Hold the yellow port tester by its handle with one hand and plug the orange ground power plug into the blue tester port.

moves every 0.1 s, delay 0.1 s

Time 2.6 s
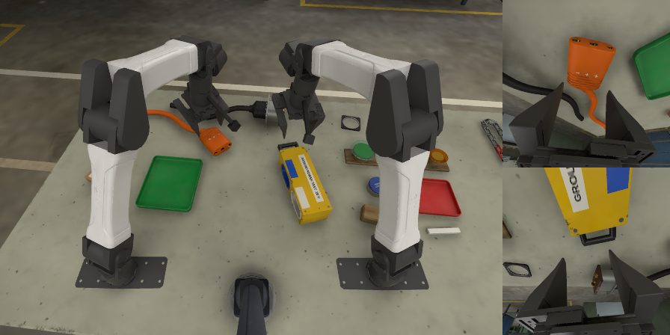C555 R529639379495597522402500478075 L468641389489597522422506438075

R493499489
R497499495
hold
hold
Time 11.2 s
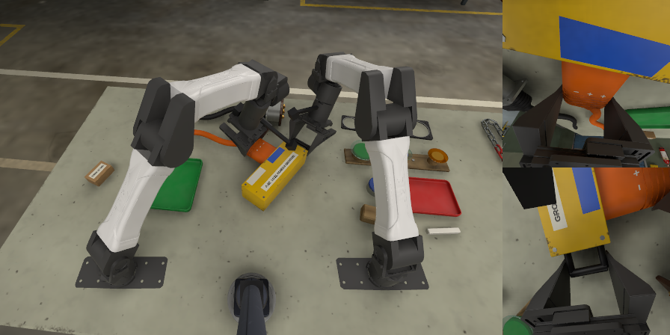C555 R533650374472591468425500566064 L501649376480595524439507421070

L497487504501501497500
L496486505
L497484506
hold
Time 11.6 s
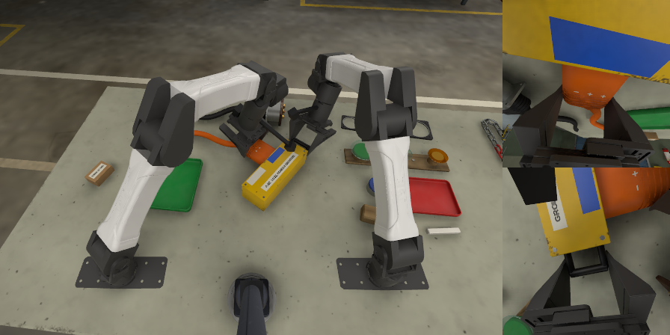C555 R533650374472591468425500566064 L500649376481595523438506422070

hold
hold
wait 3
L502484504503499496500
L505485502502498494500
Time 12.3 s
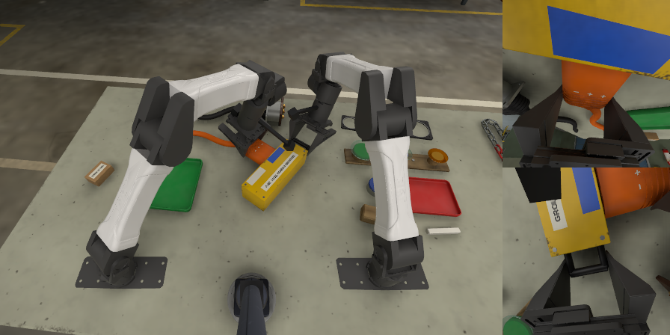C555 R533650374472591468425500566064 L500650377481596522438506422070

L508485500502499495500
L510484498
L510484499
L512484498503500497500
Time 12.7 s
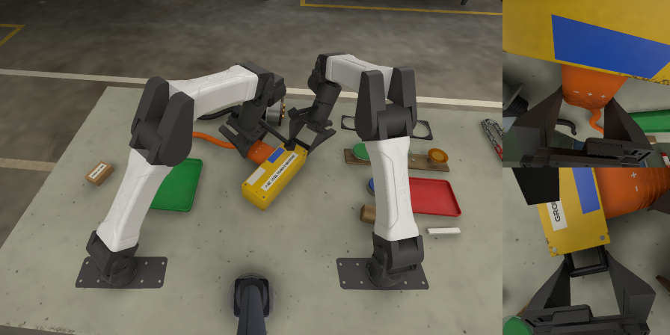C555 R533650374472591468425500566064 L501650375483596521439506421070

L512484498
hold
hold
L506484502
L501483506
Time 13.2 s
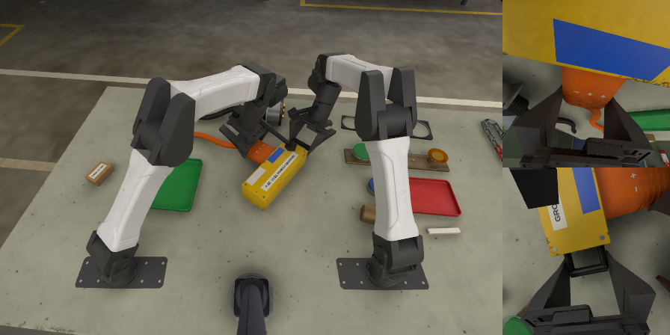C555 R533650374472591468425500566064 L501650375482596521439506421070

L498483507
L497483508
L496483508
hold
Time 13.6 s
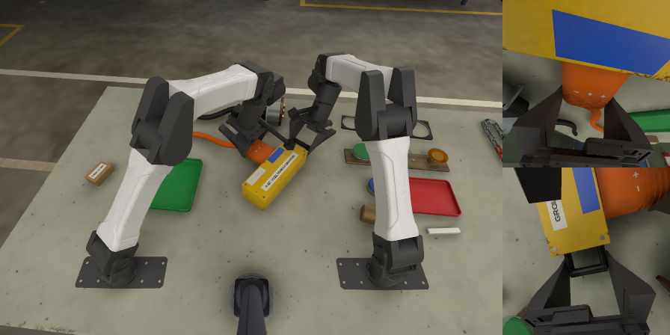C555 R533650374472591468425500566064 L500650377484597520438506421070

hold
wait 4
L503484501504500498500
L507484498505500498500
L507485498
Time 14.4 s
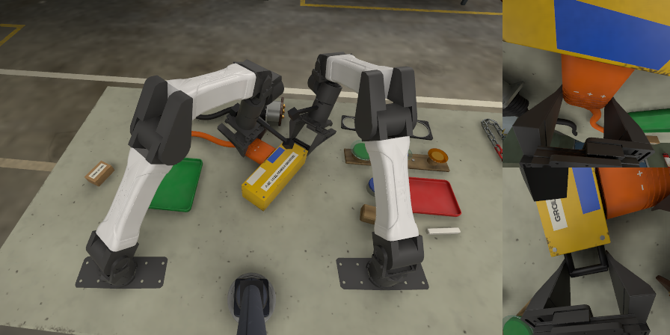C555 R533650374472591468425500566064 L500650377484597520439506421070

L510485498503500498500
L511485497
L512486497
hold
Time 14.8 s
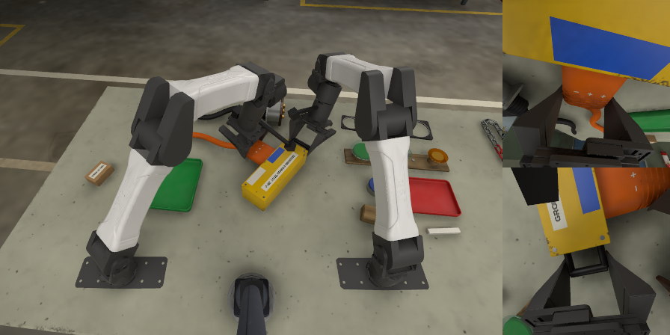C555 R533650374472591468425500566064 L501650375482596521439506421070

hold
hold
hold
R480496517505507508500 L533484486498502488500
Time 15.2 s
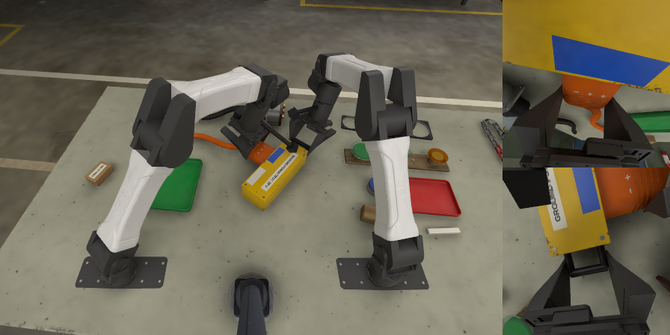C555 R533650374472591468425500566064 L502650374483596522439507421070

R464492529508512515500 L559482473495503479500
R451486538510516521500 L575475464493505473500
R440480545512518526500 L591469455491509467500
R435481546517511529500 L599466445491520465500
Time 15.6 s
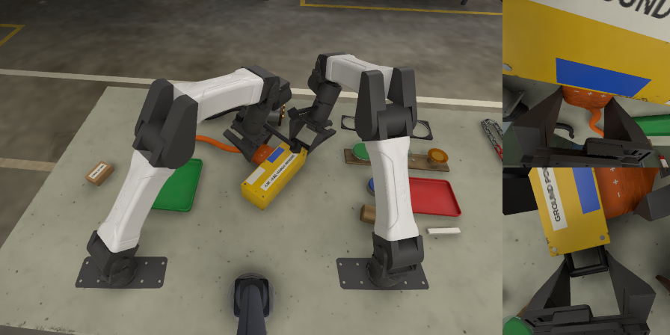C555 R532650375471591470425499567064 L506651372486597518440507420070

R431481546519507530500 L605465437490527464500
R430473553512522532500 L603464448489508461500
R430467560505536532500 L600464458487490459500
R429473553512522532500 L602464448489508461500
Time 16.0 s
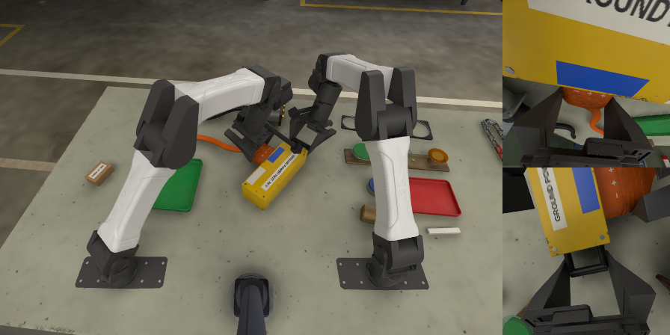C555 R532651375471591470425498567064 L508650371488597519439507421070

R431480543521504530500 L603465438490529464500
R430472549515516532500 L602464448489514461500
R429466558506534533500 L598463459488494459500
R429471552513520532500 L599465449489509461500
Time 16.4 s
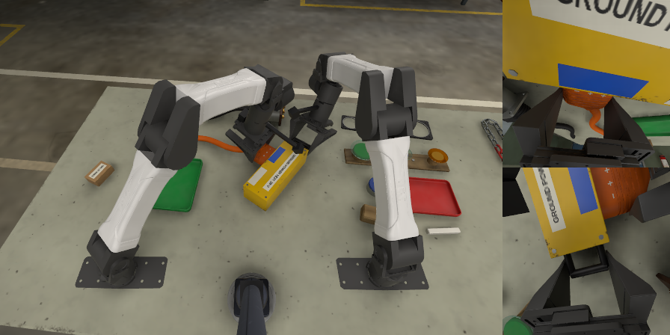C555 R532650376470591470428499569065 L508650371487597518442507419070

R431477543521503531490 L602466439490529463500
R431470549515515532490 L602465449489515461500
R430464558506533532490 L598463460487495459500
R430470552512521531500 L600464450489510461500
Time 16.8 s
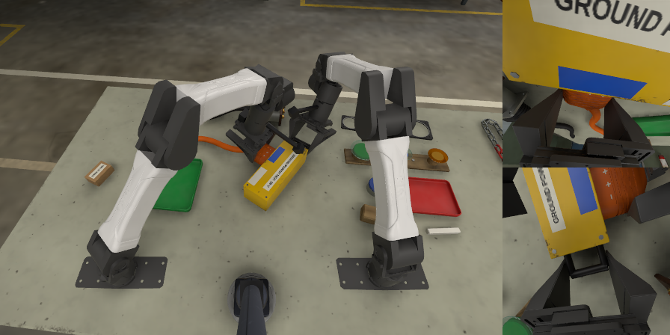C555 R532650376470591470427499569065 L508650371486597518442507419070

R431477543521504530490 L602465439491530463500
R431471548515516531490 L601464450490516461500
R430464555506533532490 L597464461488496459500
R431470549512520531500 L599465450489511461500
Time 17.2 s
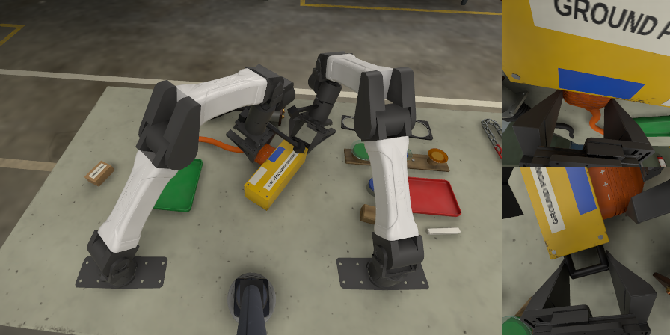C555 R531650376470591471427498569065 L508650371487597518443507418070

R431477540520503531500 L602466440491531463500
R431470546514515532500 L601466449490516461500
R429464555506533532500 L597465460488496459500
R430471549512521531500 L599466450489510461500
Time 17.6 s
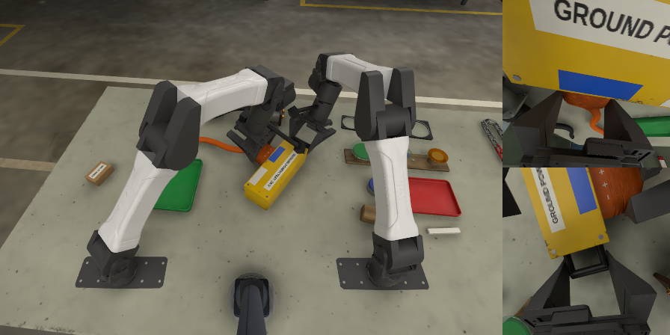C555 R532651376470591471427498568065 L509650370487598518443507418070

R431478540520503530500 L601467439491530463500
R431471545514515532500 L600467449490516461500
R430465553505533532500 L597466459488496460500
R431471547511521531500 L599467450489510462500
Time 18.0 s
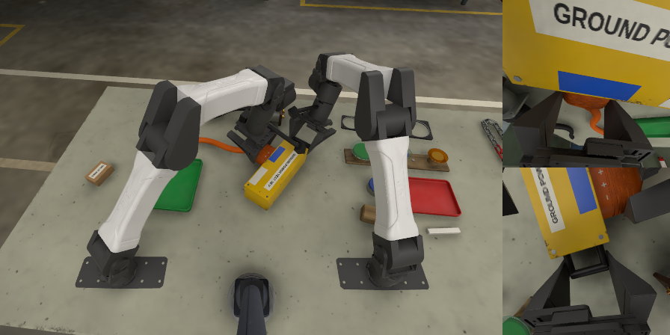C555 R532651376470591471427498569065 L509650370487598518443507418070

R432478540520503530500 L601468440491530463500
R431472545514515531500 L599466450490516461500
R429465553505532532500 L595465461489497460500
R429471548511520531500 L597466451489511462500
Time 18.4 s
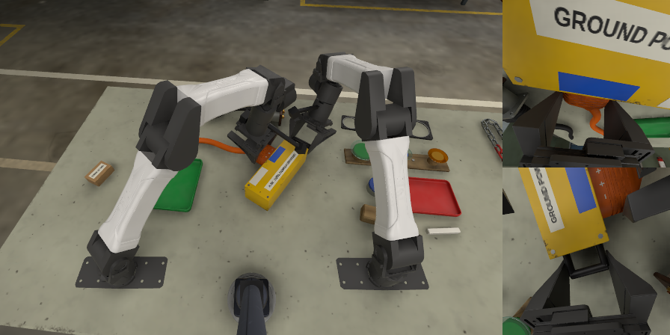C555 R532651376470591471426497567065 L510650370488598518441508420070

R431477539520503530500 L600467440491531464500
R432471544514515531500 L599465451491517461500
R430464553505532532500 L596465461489497460500
R430470548512520531500 L597466451490511462500
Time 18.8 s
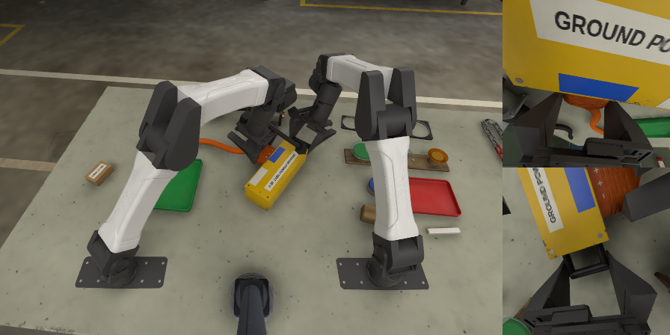C555 R532651376470591471428498570066 L510650369488598517443507418070

R431476539520502530500 L599467442492531464500
R431470544514514532500 L598466451491517462500
R429463553506531533500 L595465461489498460500
R429469547512519532500 L597467451490512462500
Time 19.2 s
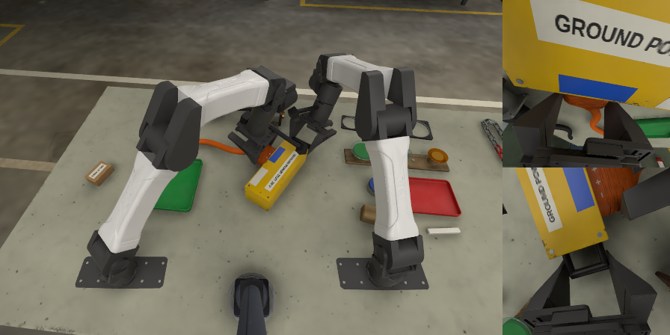C555 R532651377470591471429499570066 L510650369488598517443507418070

R430476537520501531500 L598468442492531464500
R430468543514513532500 L597467452491517462500
R429462551506529533500 L595466462489498460500
R430468545512518532500 L596467451490512462500
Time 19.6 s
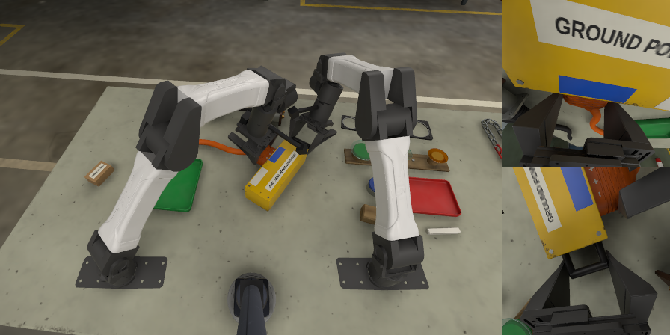C555 R532651377469591471429499571066 L510650369488598517443507418070

R431474537520501531500 L598467441492531464500
R431468542514512532500 L597466452491518462500
R431461549505530532500 L593467465490497461500
R437467543506525529500 L584469468492501466500
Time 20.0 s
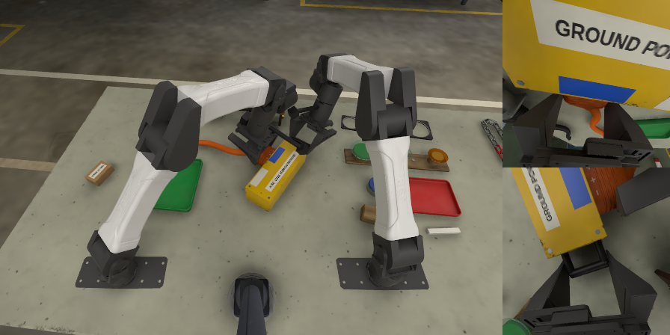C555 R532652377470591472428498570065 L510650368488598517443507418070

R445474530510510525500 L577472468495514471500
R446476528511507524500 L575473467496517472500
R446475528
hold
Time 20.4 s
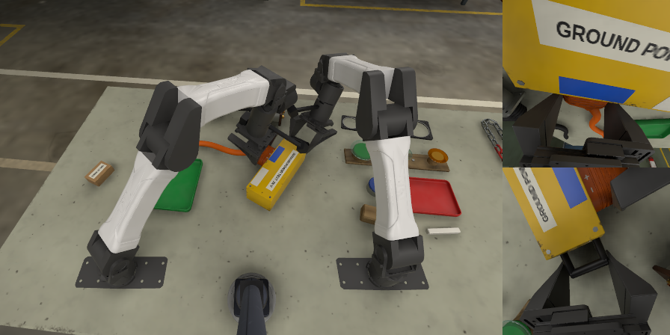C555 R532652378469591473431498572066 L510650369487598517446507416070

hold
R438476529516501527500 L589471449494527468500
R432474532519498530500 L600467437492534464500
R431466539510514531500 L601465447491516462500
R430458545502530532500 L599464458490501460500
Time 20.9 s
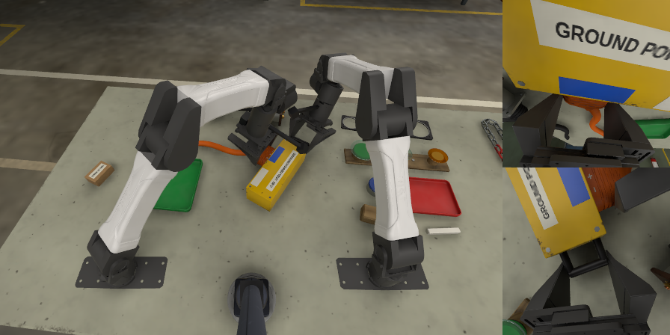C555 R532652378469591474428495569065 L510650368488598517444507417070

R431464537510516530500 L601465449491516462500
R432471526518496529500 L604466439493537464500
R431465530511508531500 L603465450493523462500
R427458536501526532490 L601464460492505459500
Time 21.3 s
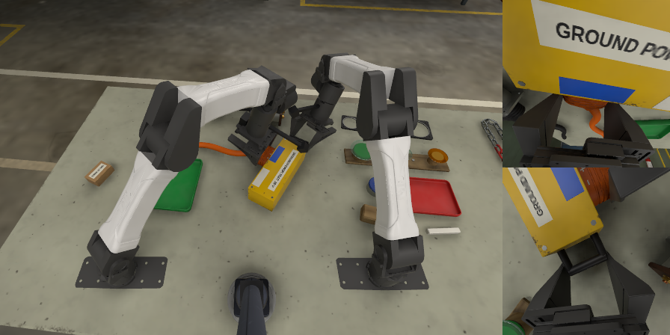C555 R532653380469592476429494570062 L510650368487598516446507416070

R427464530507514531490 L602466450492518461500
R428470516517491529460 L606467439494541463500
R429468515515492529460 L606467443495540463500
R495498502497507502466 L500500500500496499500
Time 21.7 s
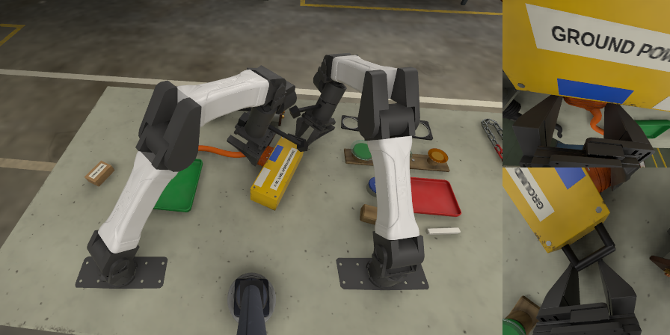C555 R535654382471593479429494571023 L509650368485598516450506414070

hold
hold
L520497496
hold
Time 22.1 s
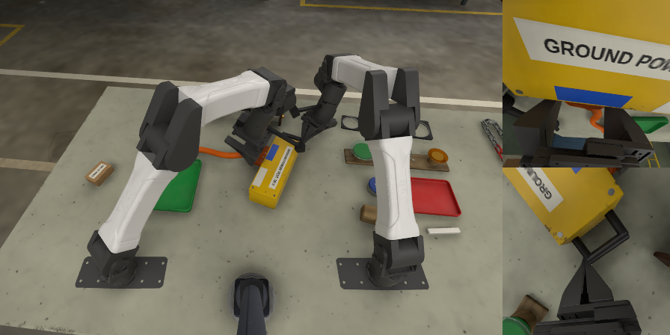C555 R536654381472593477434499575000 L505651369478596516456505410070

R480493509502505509500 L529493492497503487500
R465488521505509515500 L550485484495503478500
R451482531508513521500 L572477474493504469500
R440475538511514526500 L591470464491508462500
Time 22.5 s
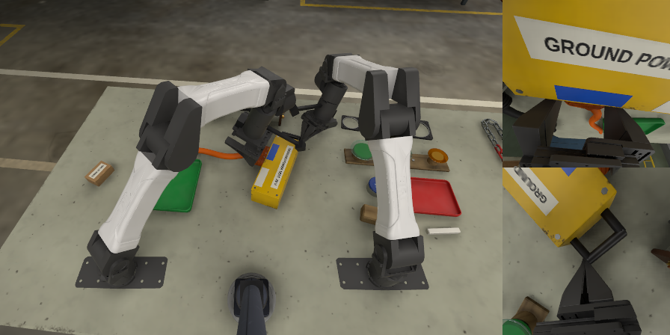C555 R535654383469593479439498579000 L506650369480597514461505408070

R434471536514508528500 L605465453491519458500
R432472530520495528500 L612462442493534458500
R432470529520494529500 L613460440494539457500
R433463537509514531500 L611459450492527455500
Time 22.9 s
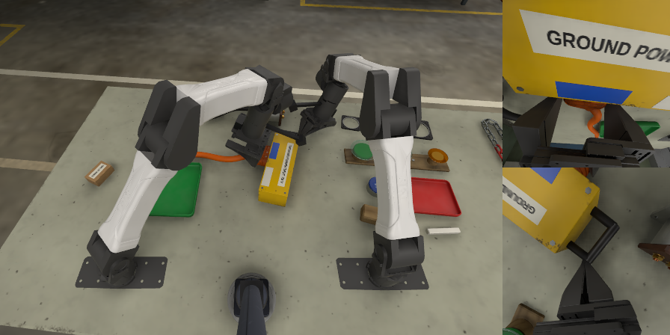C555 R533654387465592484442493581000 L508650368484598510468504405070

R433460540505522531500 L610459453492523455500
R433467529517498528500 L611459444495537458500
R436470521525482525500 L609458440498545461500
R436463531514502528500 L607458451496533459500
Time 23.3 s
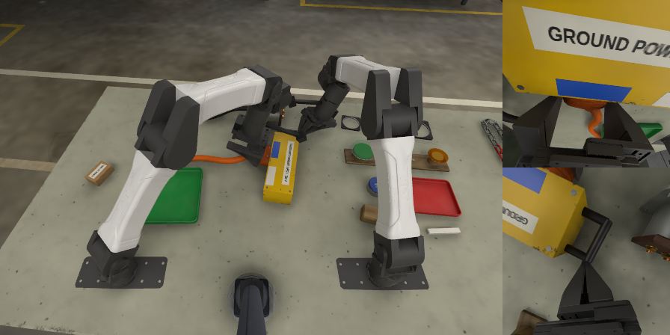C555 R532653389462591485453495588000 L509650368486599507474503403070

R433460536507516530500 L605459455495527458500
R432466527517496528500 L607460445497539460500
R433469520525482526500 L606461440499545462500
R434462529514502528500 L603460449497533460500
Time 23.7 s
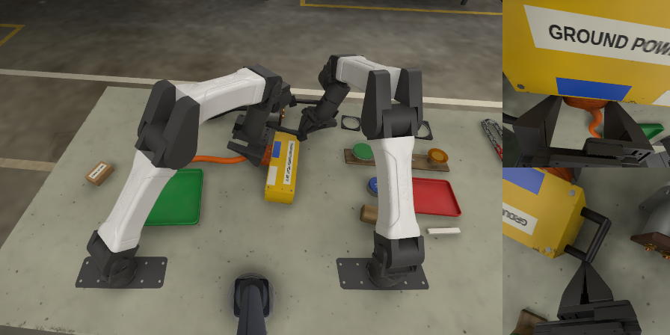C555 R533654389463592485450494586000 L509650368488599506473503404070

R435460534504518529500 L598462459496523461500
R442468524509504524500 L589466462499525467500
R448475515517488520500 L584468463501528471500
R449475514518487520500 L584469464
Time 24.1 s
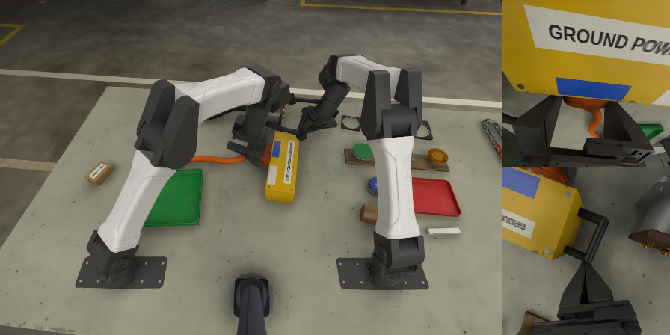C555 R532653389462591484456497590000 L509650368488599506476503403070

L584469464501527471500
hold
hold
R440473515516490523500 L595465454500535467500
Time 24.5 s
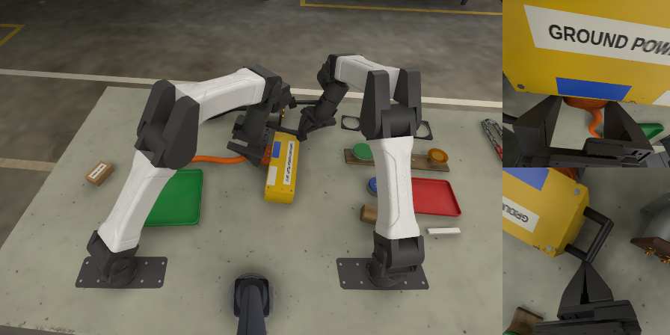C555 R532654389463592485449493586000 L509650368487599506475503403070

R434471517519486525500 L603462446500541463500
R434465526510505527500 L601461452498533461500
R435460533500522528500 L599461459497525460500
R434465525510506527500 L601461452498533462500
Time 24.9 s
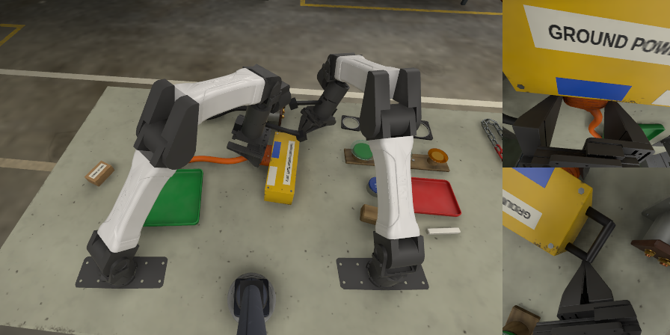C555 R532654389463592486446491584000 L509650368489599506474503403070

R435471515524481525500 L603460443500542464500
R437467521517494526500 L602460449499535463500
R436461530504516528500 L600460458497526461500
R434465526511504527500 L603461452498533462500
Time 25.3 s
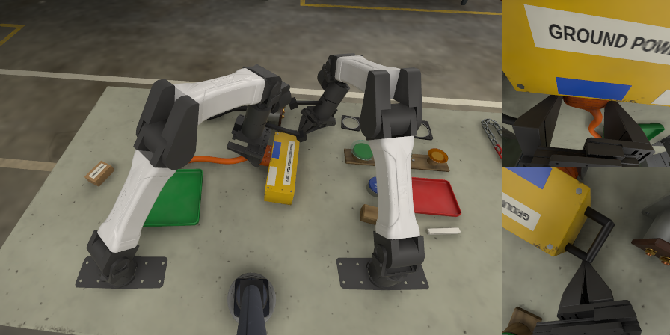C555 R532653389462591485452494587000 L509650368488599505476502403070

R436470518524480524500 L605461444500542463500
R437465524518493526500 L603461451499535462500
R436460533504518529500 L598461462497524461500
R441466526505512526500 L590465466499522465500
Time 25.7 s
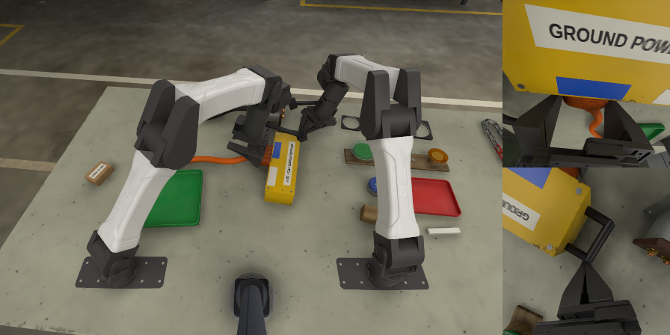C555 R532654389463592485451495587000 L509650368488599505475502403070

R450474515514492521500 L584469468502524471500
R452475513517486520500 L583470467502524472500
R451474514514491519500
L582470470
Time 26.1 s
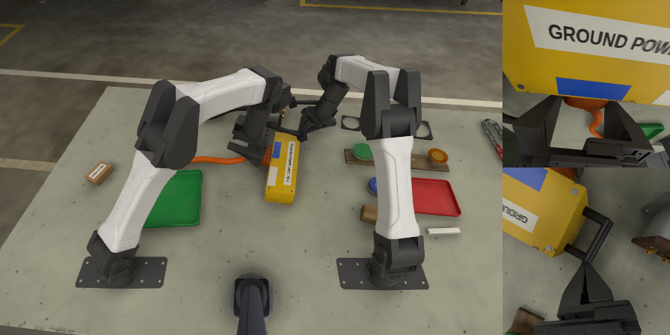C555 R533654389463592485449494586000 L509650368487599506475503403070

hold
R500500500500500500500 L500500500500500500500
hold
hold
